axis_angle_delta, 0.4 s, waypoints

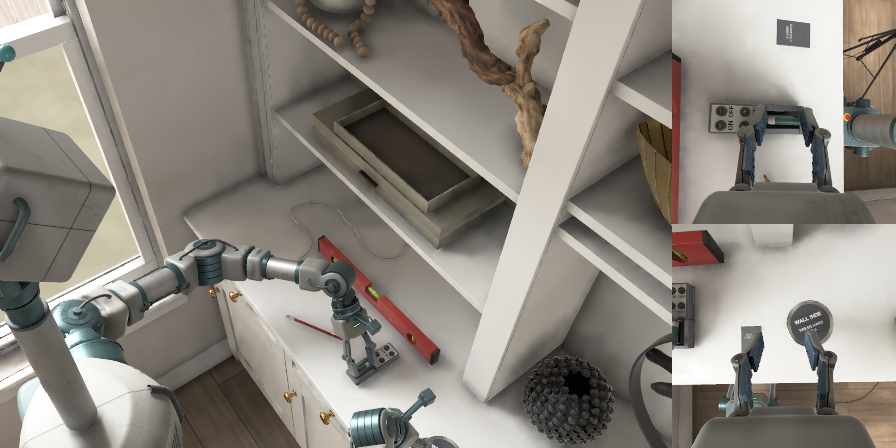R 541 -226 92, 56 4 -83, 7 -100 0, 53. L 554 -17 39, -6 -58 -81, -99 -5 11, 43. Base. Camera 118 -590 1356, 35 55 -75, 84 -54 0

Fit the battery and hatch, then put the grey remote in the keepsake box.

right position: 0.0 0.0 0.0
left position: 0.2 0.1 -0.3; rotation: 0.01 -1.00 0.01 2.6; gripper: 3.4
